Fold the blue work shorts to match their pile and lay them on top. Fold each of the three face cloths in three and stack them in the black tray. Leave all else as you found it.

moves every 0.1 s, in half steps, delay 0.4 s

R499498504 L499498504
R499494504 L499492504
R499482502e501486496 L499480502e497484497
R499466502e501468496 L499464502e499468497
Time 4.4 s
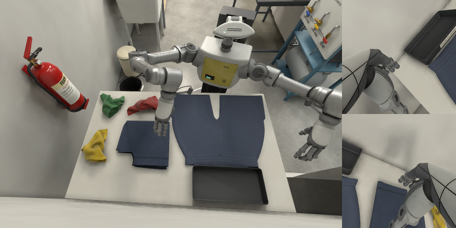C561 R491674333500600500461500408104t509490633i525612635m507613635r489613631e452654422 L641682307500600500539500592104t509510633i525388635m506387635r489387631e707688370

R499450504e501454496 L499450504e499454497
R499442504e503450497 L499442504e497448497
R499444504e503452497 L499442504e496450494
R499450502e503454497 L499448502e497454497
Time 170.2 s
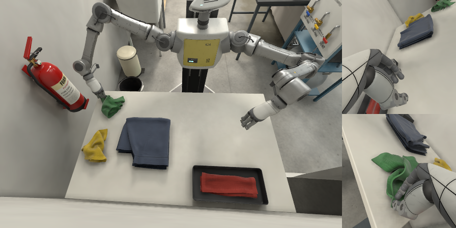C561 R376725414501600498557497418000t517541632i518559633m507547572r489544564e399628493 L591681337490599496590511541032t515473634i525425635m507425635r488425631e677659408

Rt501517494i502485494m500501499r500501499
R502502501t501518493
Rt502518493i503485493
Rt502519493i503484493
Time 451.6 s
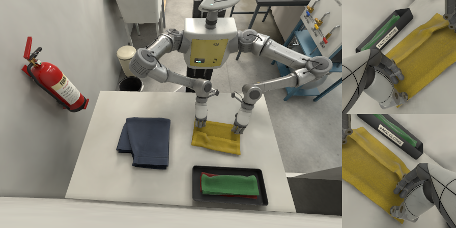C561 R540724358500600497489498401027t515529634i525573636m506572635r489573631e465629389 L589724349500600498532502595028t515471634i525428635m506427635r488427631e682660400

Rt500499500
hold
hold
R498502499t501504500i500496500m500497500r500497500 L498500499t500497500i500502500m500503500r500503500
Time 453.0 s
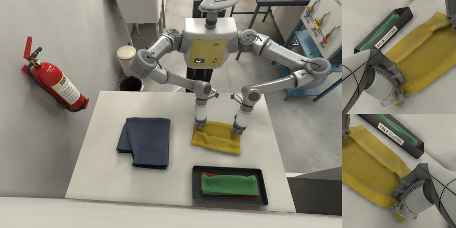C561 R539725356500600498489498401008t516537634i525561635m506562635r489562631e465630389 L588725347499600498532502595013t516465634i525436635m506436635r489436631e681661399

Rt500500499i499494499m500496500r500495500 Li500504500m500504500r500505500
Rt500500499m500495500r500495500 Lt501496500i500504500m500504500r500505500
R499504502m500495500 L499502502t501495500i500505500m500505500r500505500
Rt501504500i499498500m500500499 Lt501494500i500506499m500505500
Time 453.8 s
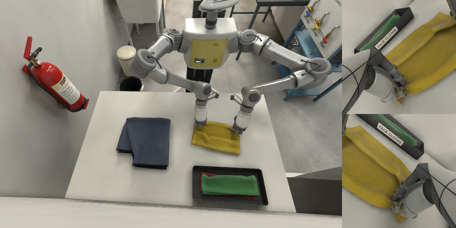C561 R539725355500600497489497401001t516536635i525553635m506554635r489551631e465630389 L587725345499600498532502595002t516462636i525444636m507444636r489448631e680660398

Rt503525491 Lt503471489
R497502501t503524491i500483493m500494497 L499502502t503472489
R497496501t503524490 L499496502t503472489
R498490499502502501500t503524490 L500490500t503472489
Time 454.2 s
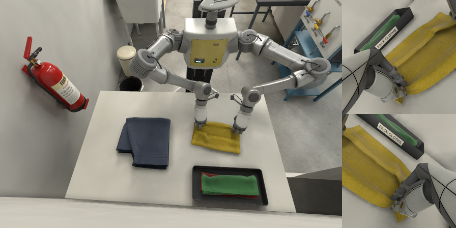C561 R539725355500600497489497401000t517539634i523555636m506554635r489551631e465630389 L587725346499600498532502595000t516462635i525446636m506445636r489448631e680660398

R498482499t503524491 L501482498503500499500t503472489
R497474497504500499500t503524491 L499474497504500499500t503472489
R495472496507500498500t503524491 L497470495507500498500t503472489
R494472492509500499500t503524491 L497470491509500499500t503472489
R495472488509500499500t503524490 L497472489509500497500t503472489
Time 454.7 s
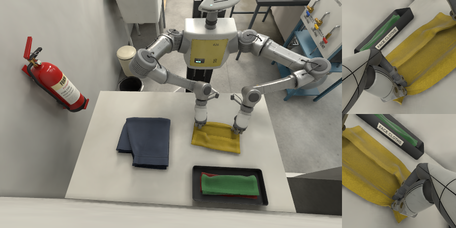C561 R539724355500600498488498401000t517539634i521555636m506554635r489551631e465628389 L588724345499600498531502595000t516462635i525446636m506445636r489448631e680659398

R494472486511500497500t503525490e496474513 L499472485509500497500t503472489
R493472481514500496500t503525490 L496470480512500495500t503472489
R493470475516500497500t503525490 L494470473516500497500t503472489
R492472466518500497500t503525490 L492472466518500495500t503472489
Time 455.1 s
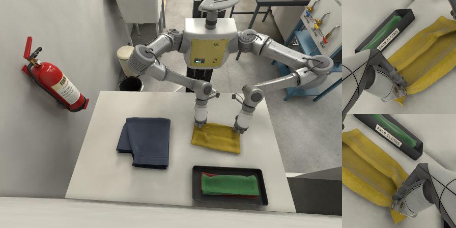C561 R539720354501600503488503401000t517539634i521556636m506554635r489551631e463625391 L587719344500600503532497595000t516462635i525446636m506445636r489448631e679655398

R489474461520500496500t503525490 L491474462520500496500t503472489e457472471
R488480458520500496500t503525490 L490480459520500496500t503472489e455476471
R490490459520500496500t503525490 L490490459520500496500t503472489
R490500459520500496500t503525490 L490500459521500494500t503472489
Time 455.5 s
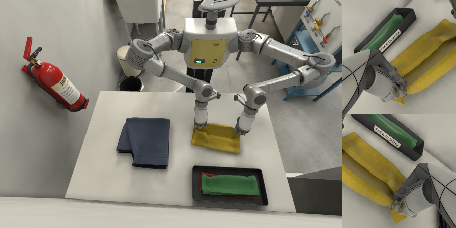C561 R538714350503599512489512401000t517539634i521555636m506554635r489551631e462620394 L587714340502599512531488594000t516462635i525446636m506445636r489448631e675649395

R489508461523500495500t503525490 L490506459523500495500t503472489
R491510462523500495500t503525490 L491510462523500495500t503472489
R490514465522500497500t503525490 L492512466521500494500t503472489
R493516470520498496500t503525490 L493514470518500495500t503472489
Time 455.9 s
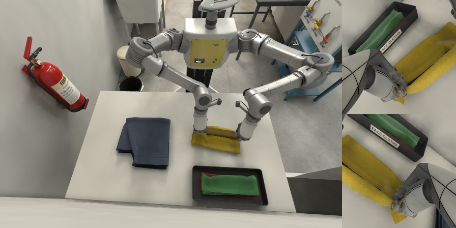C561 R536710341506596528489529405000t517539635i522555636m506553635r489551631e464620393 L585710331505596529531471591000t516462635i525446636m506445636r489448631e664644388

R493518475518500497500t503525490 L494518473516500495500t503472489
R495518477514500496500t503525490e524534478 L495520477514500496500t503472489
R495518482511500497500t503525490 L495520484511502497500t503472489
R495516488509500499500t503525490 L497516489509502499500t503472489
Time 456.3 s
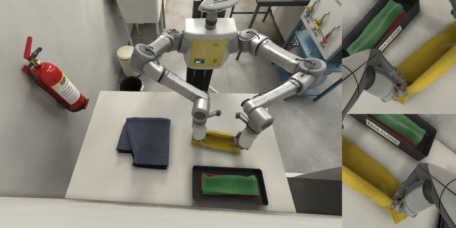C561 R535713334509589544491545411000t517539635i522555636m506553634r489551631e467627389 L584713324509589544529456585000t516462635i525446636m506445636r489448631e653647381

R497512495507500498500t503525490 L498510493507500498500t503472489
Rt503525490 Lt503472489
Rt503525490 L499500502t503472489
Rt503525490 Lt503472489
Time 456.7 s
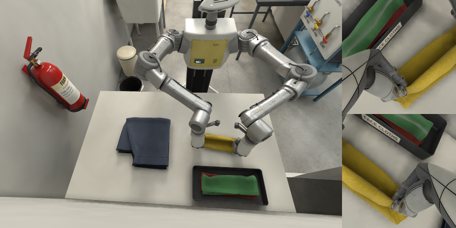C561 R534717329511584553492554416000t517539635i522555636m506553634r489551631e470632386 L583717320511584553529447579000t516462635i525446636m506446636r489448631e646650378

R499498502t503525490 Lt503472489
Rt503525490 Lt503472489
Rt503525490 Lt503472489
Rt503525490 L502498501t503472489
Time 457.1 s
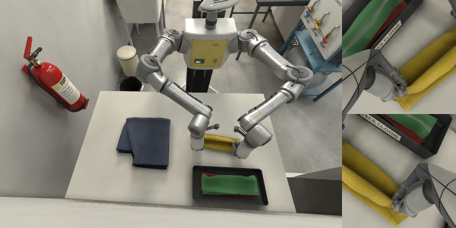C561 R534718329512583555492556417000t517539635i522555636m506553634r489551631e470633385 L582718319511583555528444578000t516462635i525446635m506446636r489448631e644651377

R497498501t503525490 Lt503472489
Rt503525490 Lt503472489
Rt503525490 Lt503472489
Rt503525490 Lt503472489
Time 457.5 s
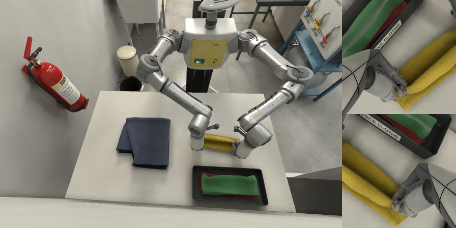C561 R534718329512583555492556417000t517539635i522555636m506553634r489551631e470634385 L582718319511583555528445578000t516462635i525446635m506446636r489448631e644651377

Rt503525490 Lt503472489
R499498502t502519493i500488495m500499499r500504500 L499498502t502478492i498508497m500503498r500496501
R500498500497500501500t500504498i503504500m500510501r500512501 L500496500t500494496i500494500m500492499r500491500
R498496499t498492500i502510499m500518501r500517501 L500496500498500499500t499508499i500488500m500486500r500481500
Rt498488500i502518500m500518501r500519501 L498496499t498512500i500482500m500485500r500485500
R498494499t498487500i501517499r500512499 L498496499497500501500t498514500i500483499m500488500r500490500
R500494500498500499500t499494500i501509500 L498494499t499506500i500491500r500494500
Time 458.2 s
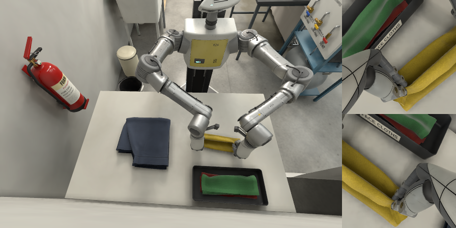C561 R533718328512583555492556417000t517539634i522556636m506554634r489553631e471634385 L583718319511583555528445578000t516461635i525446636m506445635r489446632e644651377

R500496500t500499500i500502500 Li500498500m500498500
Ri500499500
Ri500499500 Lt500499500
hold
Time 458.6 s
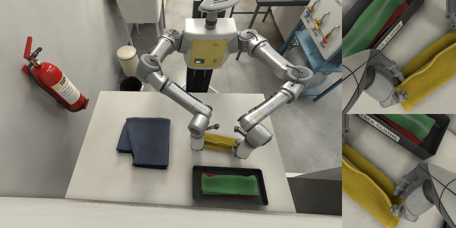C561 R533717328511583554492555417030t515528634i525574635m506574635r489573632e471633386 L583717318511584554528446579030t515472634i525426635m506427635r488429632e644651377

hold
hold
hold
R501498504
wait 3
R497494495496500501500 L499494496496500501500
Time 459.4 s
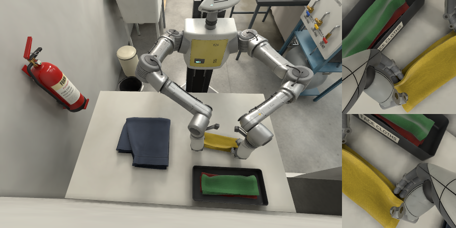C561 R533717328511584553492554416030t515528634i525574635m506574635r489574631e470633386 L583717318511584554529446579030t515472634i525426636m506426635r488426632e644651377

R497490491493500502500 L497490491491500501500
R496484486489500503500 L496484486487500502500
R497480484484500503500 L495480484484500503500e498490499
R496476486480500504500 L496476486482500505500
R496474492478500503500 L498474493480500504500
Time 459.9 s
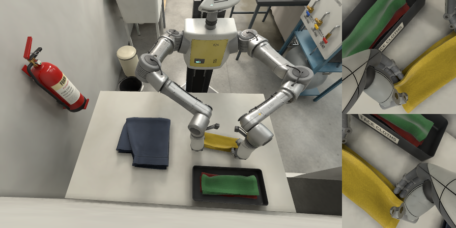C561 R533717327511585551492552415030t515528634i525574635m506574635r489574631e470633386 L582716316510585551529448580030t515472634i525426636m506426635r488426632e645651377

R498472499477500505500 L500472500478500503500
R500470500477500505500 L500470500477500505500
R499472502478500503500e498472512 L499470502477500505500
R499472502480500502500 L499474502480500504500
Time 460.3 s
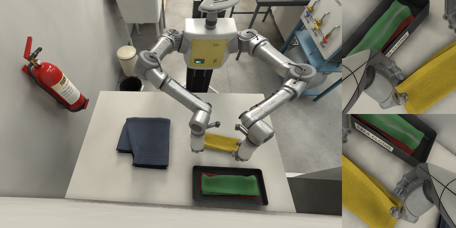C561 R532713323508591540491541409030t515528634i525574635m506574635r489574631e469628388 L581713313508591541530459586030t515472634i525426636m506426635r488426632e647648379

R501478504484500503500 L499478504484500503500
R499484504489500503500 L499484504489500503500
R499490504493500502500 L501490504493500502500
R499494502
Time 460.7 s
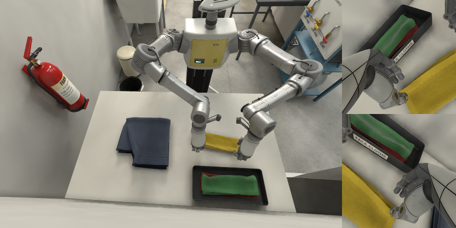C561 R532708322506596527490528405030t515528634i525574635m506574635r489574631e468623390 L581708312506596527531472591030t515472634i525426636m506426635r488426632e653646381

hold
hold
R503502516491500501500t499496500i500504500m500503500r500504500 L500502515493500502500t499504500i500497500m500496500r500497500
R509504530482500503500t499495500i500505500m500505500r500505500 L501504530484500503500t499505500i500495500m500495500r500495500
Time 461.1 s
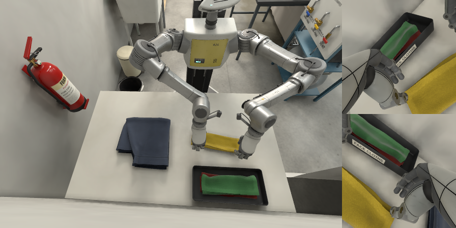C561 R532705322504598520489521403030t515528634i525574635m506574635r489574631e467620392 L581705312504598520531480593030t515472634i525426636m506426635r488426632e656644383

R514508547475498505500 L501510549475502505500
R518516556471498505500 L501514557470502507500
R516524555469498505500 L501524555470502509500e553532530
R514530549472498504500 L501530549472502508500
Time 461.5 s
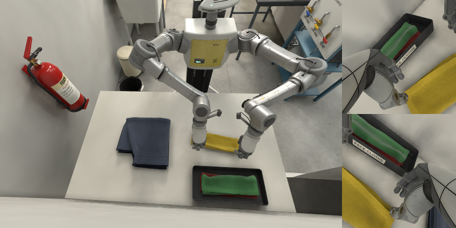C561 R533706324503599515489515402036t514525634i525577635m506577636r489578631e466619393 L581706314503599515532484594036t514475634i525423636m506423635r488423632e660645385

R507536536476500503500e503530484 L500536538477502507500
R504542527480500502500e506534481 L502540528481500507500
R503544518485500501500e507540479 L500544519486500506500
R500542513489500501500e504542480 L500544515488500505500
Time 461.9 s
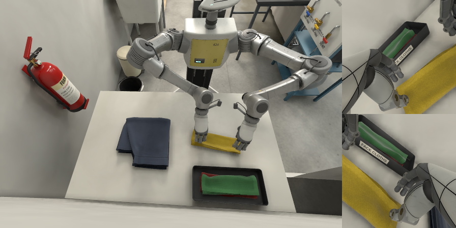C561 R536710334499600494490494401040t514523634i525579635m506579636r489579631e464621393 L582710324498600494533506594040t514477634i525421636m506421635r488421632e671651391

R498536508494500500500e503534484 L499536508
R499528504 L499528504
R499520504 L497520501
R499516502 L499516502
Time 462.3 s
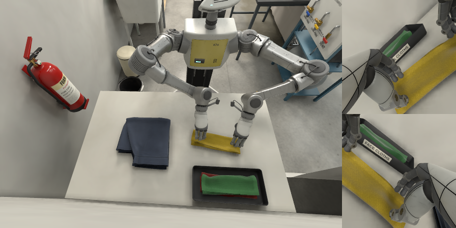C561 R537718337498598483491483402040t514523634i525579635m506579636r489579631e465626390 L582718327494599484533517593040t514477634i525421636m506421635r488421632e675658393

R497510501 L499508502
L499504502
hold
R498504499
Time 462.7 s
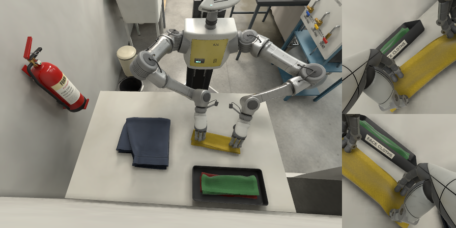C561 R537724338498598481491481402039t514523634i525579635m506579636r489579631e466632388 L582724328494598482533519593040t514477634i525421636m506421635r488421632e675665394

Rt500498501
hold
Rt500501500i500498500m500498500r500498500 Lt500498500i500503500m500501500r500502500
R498506499t501504500i500495500m500495500r500495500 L499502497t501495500i500506500m500505500r500506500
R497508497m500495500 Li500506500
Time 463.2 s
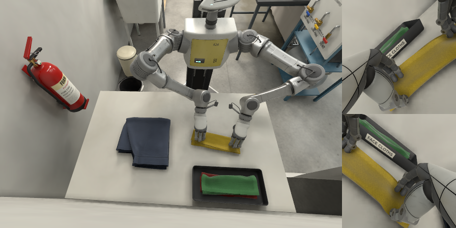C561 R537724338498598481491481402039t514524634i525579635m506579636r489579631e466632387 L582724328494598482533519593040t514477634i525421636m506421635r488421632e675665394

R497506495t501503500i500495500m500494500r500495500 L497502495t501496500i500506499m500505500r500506500
R497506495t500503501i500495500m500494500r500495500 L497502495t500497500i500507499m500505500r500506500
R497506495i500495500m500494500r500495500 L497502495t500497500i500506500m500505500r500506500
R497506495t501503500i500494500m500494499r500495500 L497502497t501497500m500505500r500506500
R496506494t501505500i500494500m500494499r500495500 L497502497t501496500i500505500m500505500r500506500
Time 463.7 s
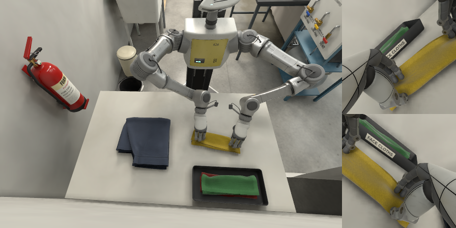C561 R537724337498598481491481402030t515528634i525574635m506574636r489574631e466632387 L581724327494598482533519593030t515472634i525427636m506426635r488427632e675665393

R496506494t501505500i500494500m500494500r500495500 L497502495t501496500i500506500m500505500r500506499
R496506494i500493500m500495500r500495500 L497502495t501495500i500506500m500505500r500507499
R497506495t501505500i500493499m500494499r500495500 L497502497t501495500i499507500m500505500r500506500
R497506495t501505500i499492499m500493499r500495500 L497502497t501494500i499507499m500505500r500505500
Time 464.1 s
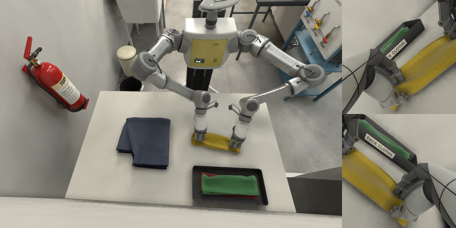C561 R537724336498598481491481402020t515531634i525568636m506568635r489567631e466633387 L581724326494598482533519593022t515470634i525432636m506432635r488434632e674666393

R497506495t500501499i499492499r500494500 L497504495t501493500i500508499m500505500r500506500
R497506495t500500499i499492499m500494499r500494500 Lt501497499i500508499m500506500r500506499
Ri499492499m500493499r500494500 L499504497i500503499m500506500r500507499
R496506499i499498499r500494499 L499506497m500507499
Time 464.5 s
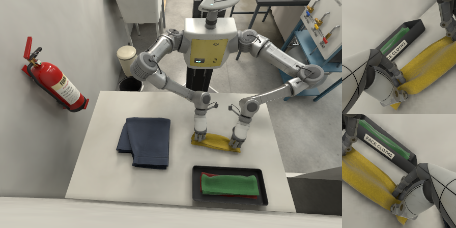C561 R537724335498598481491481402013t516534635i526562636m506563636r489561632e466633387 L581724325494598482533519592015t515468635i525438636m506437636r488441632e674666392

Ri500499499m500494499r500495499 Lt501493499i499504499m500502499
Rt501509499i499493498m500497499 Lt502484497i498509498m500503498
Rt502518496i498489496m500495497 Lt503475493i497513496m499505497
Rt503527492i497485494m499492496 Lt503470490i497516493m499508496
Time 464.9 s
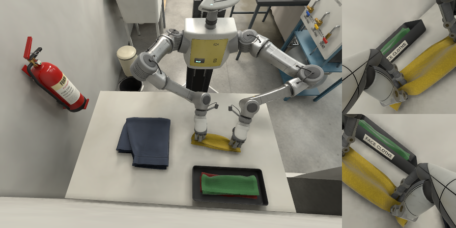C561 R537724334498598481491480402011t515530635i525557637m507558636r489555632e466633387 L580724324494598482533520592013t515470635i525442636m507441636r488446632e673666392

Rt503528491i496484494 Lt503472490
Rt503527491m499492496 Lt503472490i496514494m500509496
Rt503527491i495485493m500491496 Lt503472490
Rt503527490 Lt503472490
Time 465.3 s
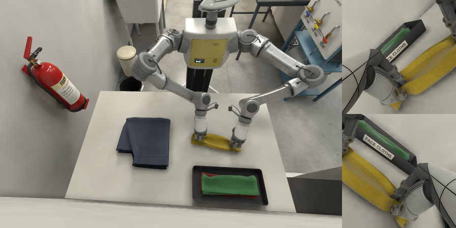C561 R537724334498598481491480402007t515532635i526555636m507557636r489553632e466633387 L580724324494598482533520592008t516467635i526444636m506441636r488447632e673666392

Rt503528491 Lt503473490i496514494
Rt503529490i494490495 Lt503472490
Rt503529490m499492496 Lt503472490
Rt503529490i494488494 Lt503472490i498515494
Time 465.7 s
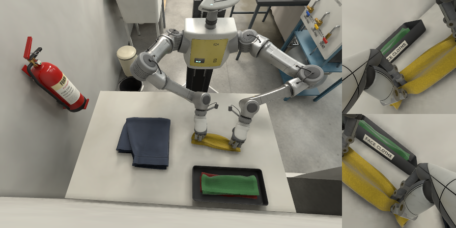C561 R537724334498598481491481402004t515532635i527550634m507555635r489553632e466633387 L580724324494598482533520592007t516466635i525445636m507441636r488447632e673666392

Rt503528490 Lt503472490
Rt503527490i498485493 Lt503472490
Rt503527491i501484494 Lt503472490m499509496
R496508501t503527491 Lt503472490
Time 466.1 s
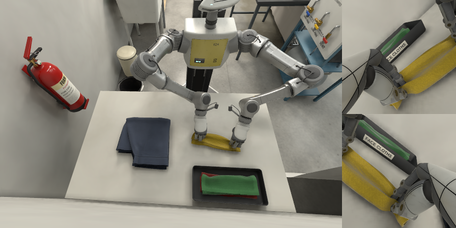C561 R537724334498598481491481402004t516533635i525553635m507555635r489553632e466633387 L580724324494598482533520592007t516466635i523445636m507441636r488447632e673666392

Rt503527491 L499506502t503472490
Rt503527491 Lt503472490
Rt503527491 Lt503472490
Rt503527490 Lt503472490
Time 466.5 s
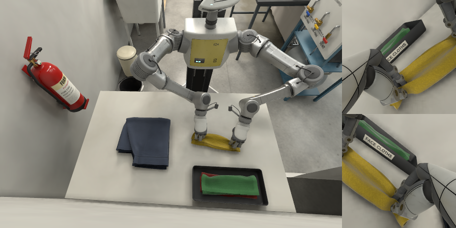C561 R537724334498598481491481402004t516534635i523553635m507554635r489552631e466633387 L580724324494598482533520592007t516467635i525446636m507441636r488447632e673666392

Rt503527490 Lt503472490
R496504501t503527490 L499502502t503472490
R496500501t503527491 L500498500501502498500t503472490
R496496501501502503500t503527491 L500494500t503472490
R498490499t503527490e510486501 L500488500501500498500t503472490
R498484499t503527490 L500482500499500497500t503472490
R497480501499500502500t503527490 L498478499t503472490
R497476501t503527490 L497476501499500497500t503472490
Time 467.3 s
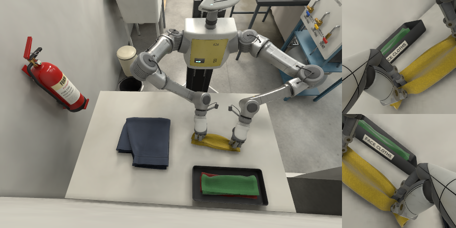C561 R537723334498598481490481402004t516533635i524553635m507554635r489552631e466632387 L580723324494598482533519592007t516467635i525446636m507441636r488447632e673665392

R498474499499500502500t503527490 L500474500t503472490e497476497
R499472497499500502500t503527490 L501470498t503472490
R499468496497498501500t503527490 L501468496498500499500t503472490
R500468494t503527490 L501470496498498499500t503472490
